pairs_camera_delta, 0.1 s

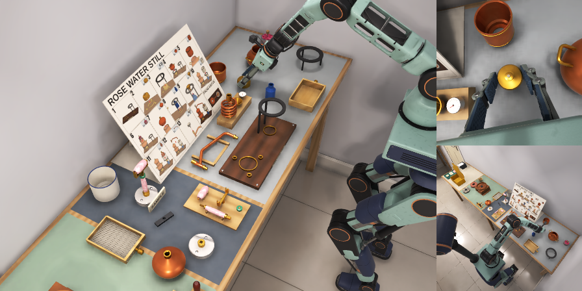R 107 -275 1794, -49 44 76, 35 -70 63, 54. Base. Camera 1167, -1 -68 -74

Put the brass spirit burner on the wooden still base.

position x=+0 y=-5 z=-9 grip=-8 | base forward=+0 left=+0 turn_left=+0.0
